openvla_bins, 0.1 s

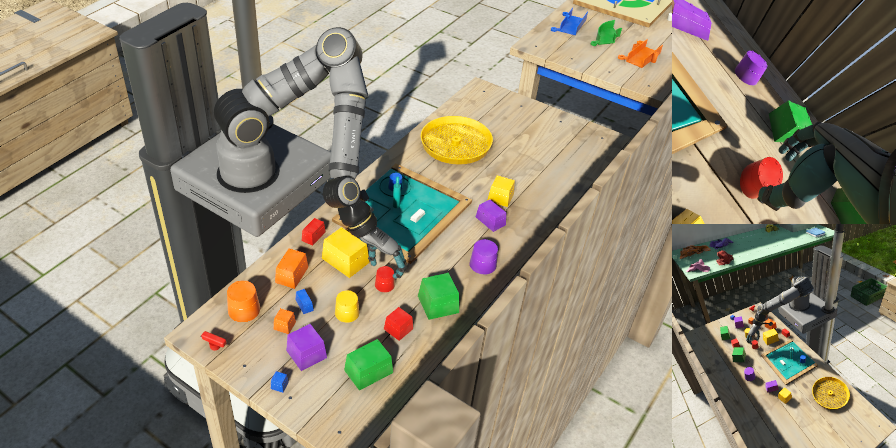R 113 97 1743, 2 72 69, 86 34 -38, 47, tips 13 10 104, 18 69 105, 3 69 105. Base. Camera 1335, -2 -72 -69

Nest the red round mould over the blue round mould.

128 131 131 128 128 128 104 128 129 128 128 125 128 128 125 128 128 128 128
